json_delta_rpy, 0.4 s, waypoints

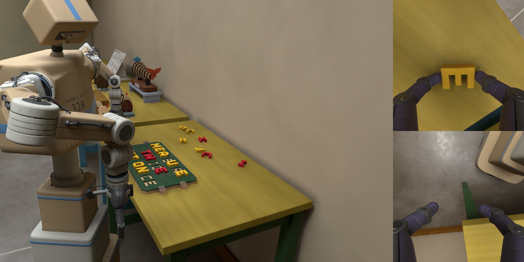R 320 -385 102, 0 0 -100, -33 94 0, 59, tips 0 -38 146, 0 37 146. L 52 587 3, 0 0 -100, -97 25 0, 48, tips 0 32 146, 0 -32 147. Base. Camera 533 -1136 701, -1 93 -36, 100 3 5

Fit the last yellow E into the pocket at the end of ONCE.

{"right": {"position": {"x": 0.1, "y": 0.0, "z": 0.0}, "thumb": {"thumb_x": 0.0, "thumb_y": -0.2, "thumb_z": 0.0}, "index": {"index_x": 0.0, "index_y": 0.9, "index_z": 0.0}}, "left": {"position": {"x": 0.5, "y": -0.5, "z": 12.0}, "grip": 0.24, "thumb": {"thumb_x": 0.0, "thumb_y": -10.9, "thumb_z": -2.8}, "index": {"index_x": 0.0, "index_y": 17.2, "index_z": -4.7}}}
